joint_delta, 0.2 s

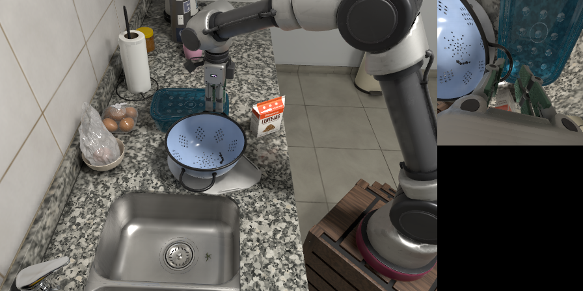R joints 76 27 91 0 61 -23, 337 -660 118, 0 0 -100, -79 -61 0, 32. Camera 860 -99 732, -48 -50 -72, -73 68 2

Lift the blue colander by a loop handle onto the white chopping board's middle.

R508486448500566492536
